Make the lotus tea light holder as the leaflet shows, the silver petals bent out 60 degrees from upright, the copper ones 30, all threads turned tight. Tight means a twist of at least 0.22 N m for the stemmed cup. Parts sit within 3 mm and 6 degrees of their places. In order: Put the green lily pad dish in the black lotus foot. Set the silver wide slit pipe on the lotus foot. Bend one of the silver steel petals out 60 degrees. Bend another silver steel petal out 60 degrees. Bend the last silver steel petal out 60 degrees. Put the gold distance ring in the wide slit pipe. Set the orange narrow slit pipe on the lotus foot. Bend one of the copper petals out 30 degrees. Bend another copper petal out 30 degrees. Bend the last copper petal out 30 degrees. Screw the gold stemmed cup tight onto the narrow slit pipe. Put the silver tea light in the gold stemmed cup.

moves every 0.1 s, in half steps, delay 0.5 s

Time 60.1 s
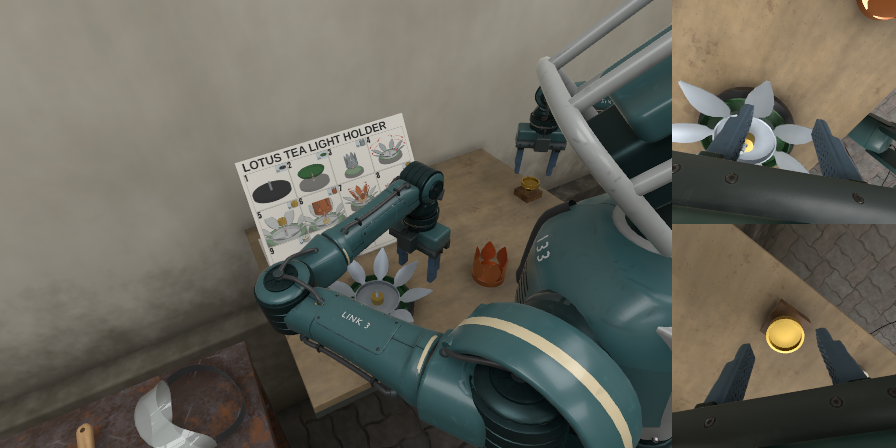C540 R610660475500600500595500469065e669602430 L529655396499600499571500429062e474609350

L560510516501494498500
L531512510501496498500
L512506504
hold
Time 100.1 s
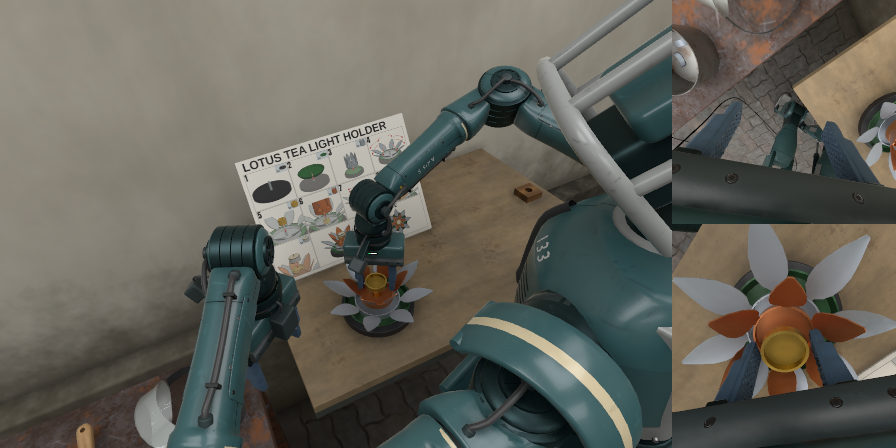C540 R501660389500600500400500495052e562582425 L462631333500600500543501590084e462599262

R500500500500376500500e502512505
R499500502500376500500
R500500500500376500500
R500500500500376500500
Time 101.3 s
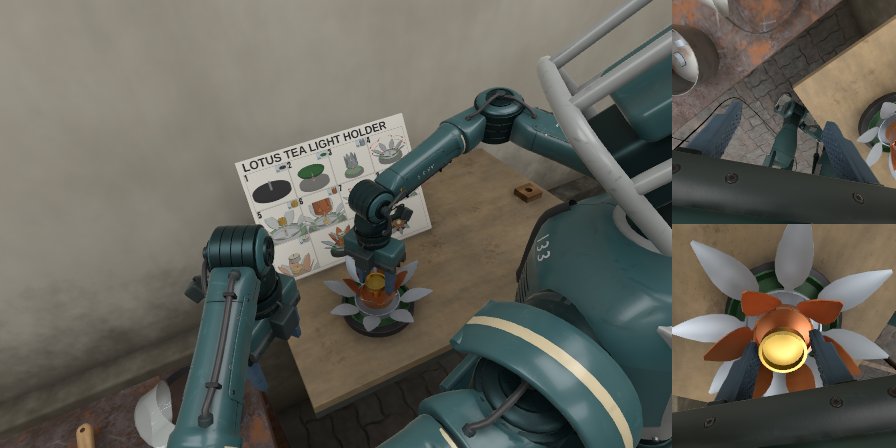C540 R501660389500600500592500461052e563592429 L462631333500600500543501590084e462599262

R500500500500378500500
R500500500500378500500
R500500500499382502500
R500500500500394500500
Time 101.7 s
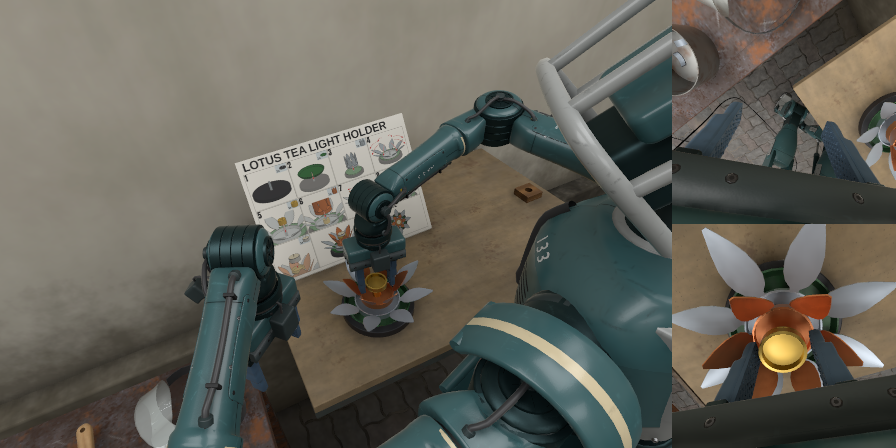C540 R501660389500600500588500548052e563594429 L462631333500600500543501590084e462600262

R500500500502434501500
R500500500500474500500
R500500500500496500500
hold
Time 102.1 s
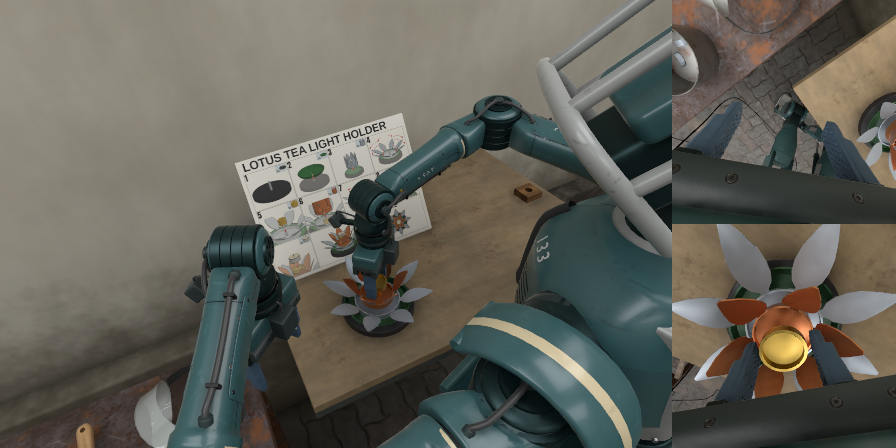C540 R501660389500600500519500598052e563596430 L462631333500600500543500590084e462599262

R500500500500502500460
R500500500500512500460
R500500500500528500460
R500500500500564500490e497486496
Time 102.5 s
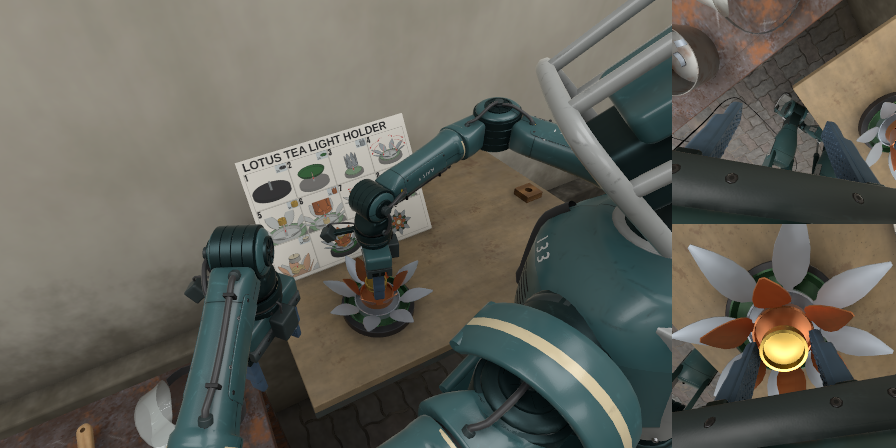C540 R501660389500600500490500599052e563597430 L462631333500600500543501590084e462599262

R500500500500600500490
R500500500500620500490
R500500500500624500500
R500500500498624499500
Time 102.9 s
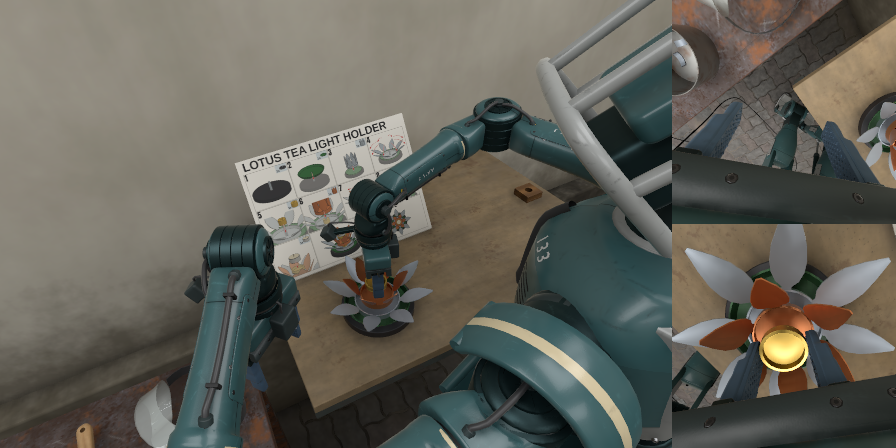C540 R501660389500600500499500600045e563596430 L462631333500600500543501590084e462600262

R499500502498624499500
R501500503498626499500
R501500503500624500500
R501500503500622500500
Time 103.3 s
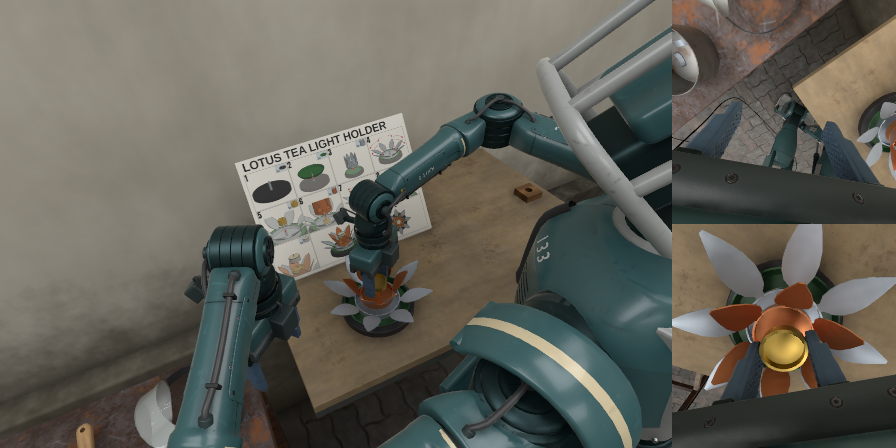C540 R501660389500600500571500571044e563594429 L462631333500600500543501590084e462599262

R502500501500624500500
R502500501498624499500
R504500502498624499500
R504500502498624499500e498480495
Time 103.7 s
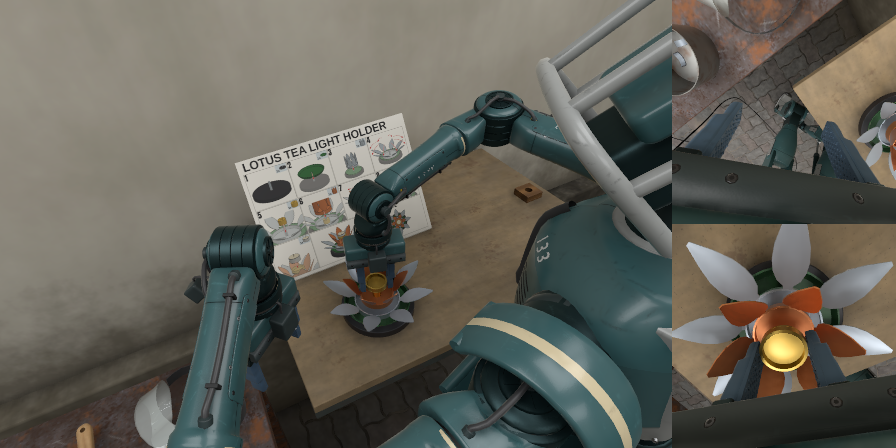C540 R501660389500600500599500489044e563593429 L462631333500600500543500590084e462599262

R504500502499624497500
R504500500498624499500
R504500500498624499500
R503500499496624498500
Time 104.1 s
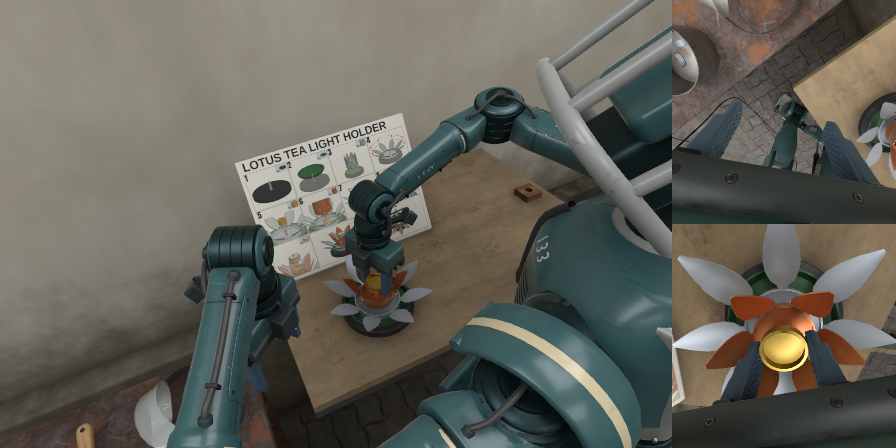C540 R501660389499600500554501416044e563591428 L462631333500600500543500590084e462599262

R503500499496622498500
R503500499497622501500
R503500499497624501500
R503500499497624501500
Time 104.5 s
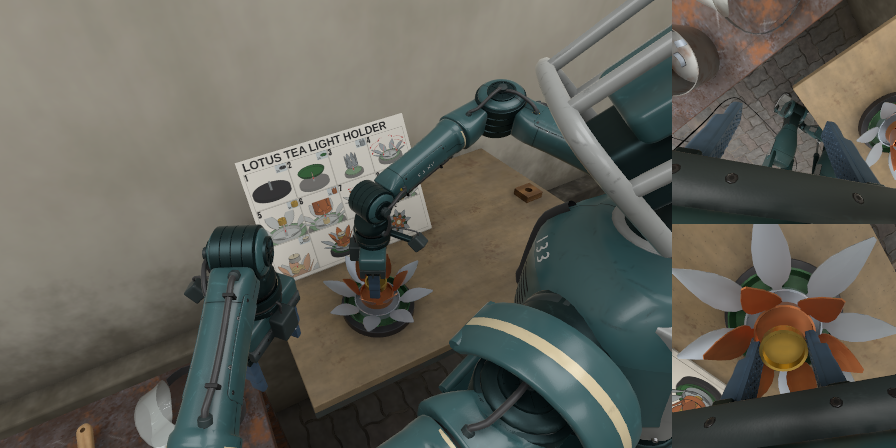C540 R501660389499600501467501406044e563586427 L462631333500600500543500590084e462599262

R501500498497622501500
R501500498499618502500
R501500498499606502500
R501500498499568502500
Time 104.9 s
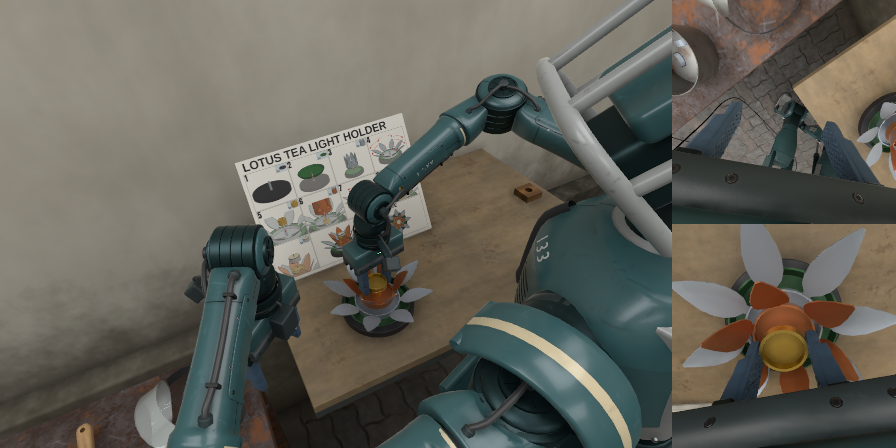C540 R501660389500600501406501467044e562584426 L462631333500600500543501590084e462599262

hold
hold
hold
R501500498500488500510
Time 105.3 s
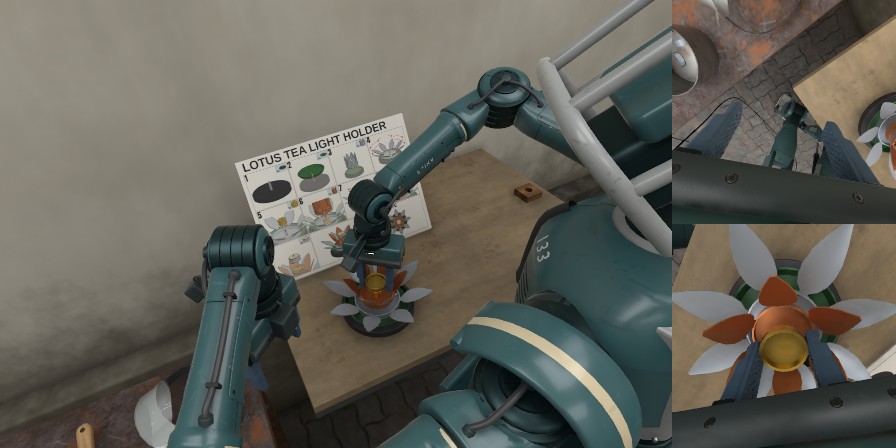C540 R501660389500600500412500548044e562580424 L462631333500600500543501590084e462599262

R501500498500472500508
R500500500502434501500
R499500502502398501500
R499500502500382500500e501514507
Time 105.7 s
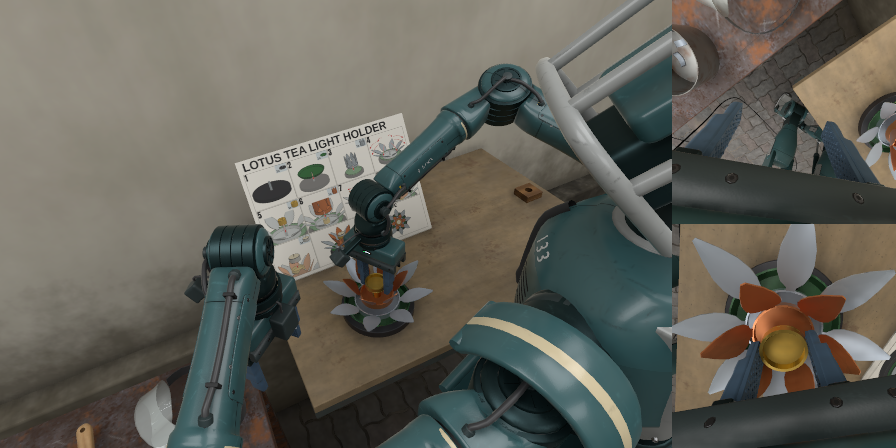C540 R501660389500600500418500558044e562579424 L462631333500600500543501590084e462599262

R499500502500378500500
R500500500500376500500
R500500500500376500500
R500500500499376502500
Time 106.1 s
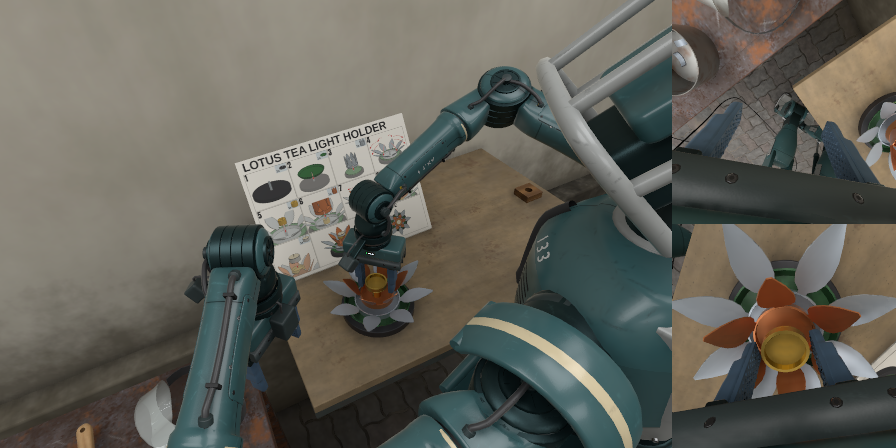C540 R501660389500600500401500516052e562582425 L462631333500600500543501590084e462599262

R500500500501378503500
R500502500502378501500
R500500500500378500500
R500500500500376500500
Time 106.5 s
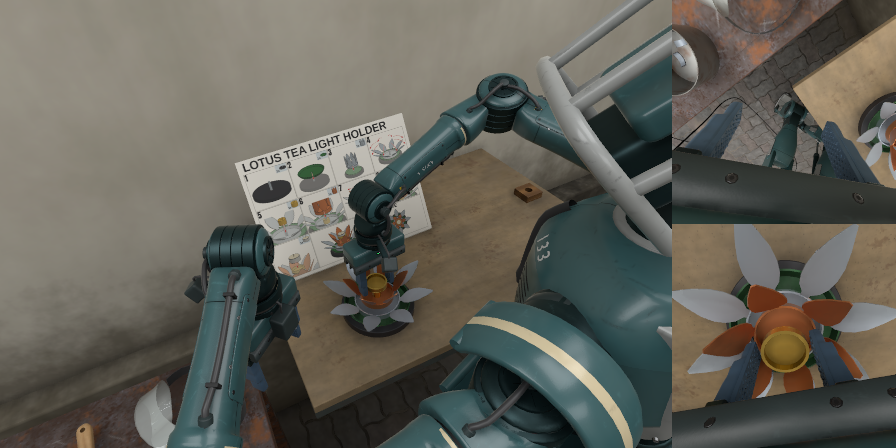C540 R501660389501600500425500434052e562585427 L462631333500600500543500590084e462599262

R500500500500376500500
R500500500502376501500e501508503
R500500500500376500500
R500500500500376500500
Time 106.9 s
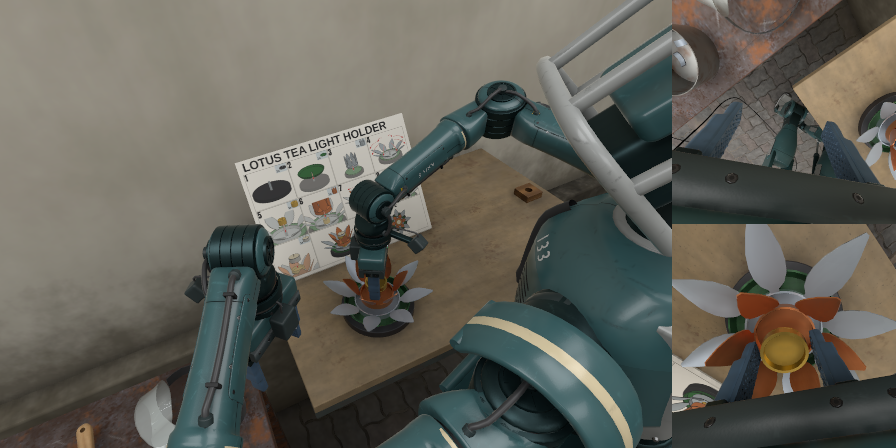C540 R501660389500600500505500400052e563589428 L462631333500600500543500590084e462599262

R500500500500378500500
R500500500500378500500
R500500500500378500500
R500500500500376500500
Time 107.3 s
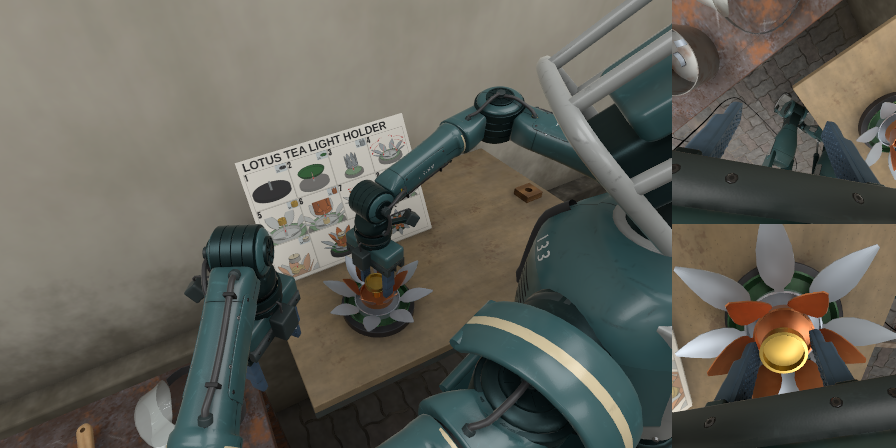C540 R501660389500600500581500442052e563591429 L462631333500600500543500590084e462599262

R500500500500376500500e500502500
R498500499499376502500
R498500499501376503500
R500502500502380501500
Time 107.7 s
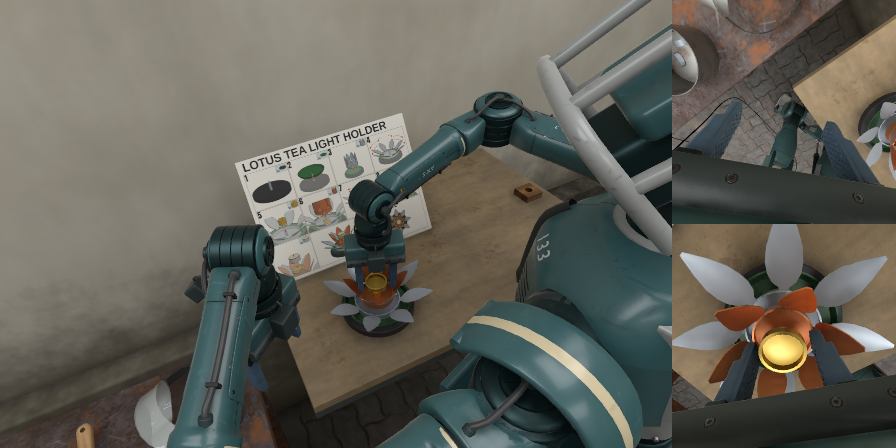C540 R501660389500600500597500526052e563594429 L462631333500600500543501590084e462599262

R500500500500394500500
R501500498500434500500
hold
hold
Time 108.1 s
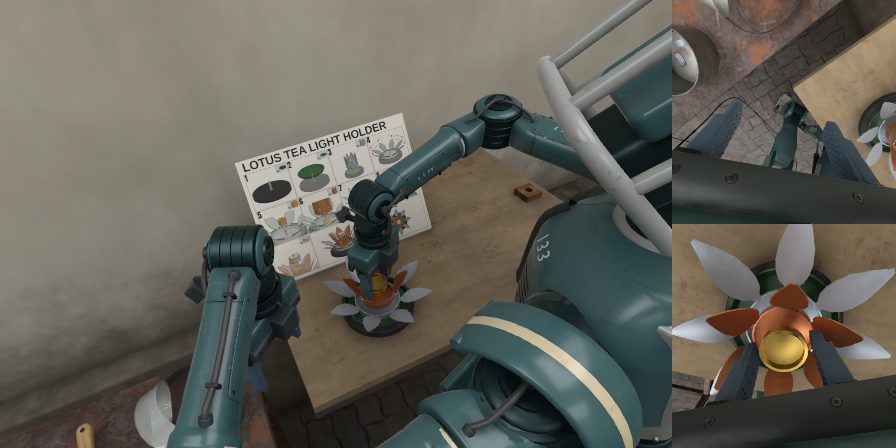C540 R501660389500600500539500592052e563595430 L462631333500600500543501590084e462599262

R499500502500500500500
hold
hold
R500500500500500500492
